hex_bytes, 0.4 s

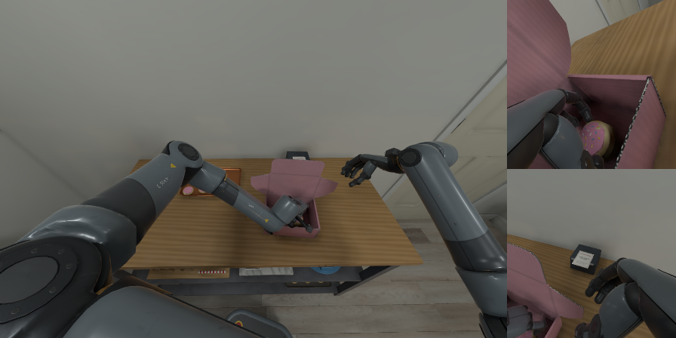R 345 452 407, -47 88 -10, 4 13 99, 40, tips 17 19 124, 26 75 125, 6 75 124, -15 75 121. L 186 672 371, 0 100 0, -62 0 -78, 30, tips 17 -15 109, 27 -78 110, 6 -45 63, -14 -43 57. Base. Head 18 45. Camera 695, 0 71 71, 100 0 0

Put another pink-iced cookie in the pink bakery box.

80080080080080080094E80080080080080080080080080080080080080A7F976F800800800A328018358378007D183180080781E7FE80D81B800800800800800
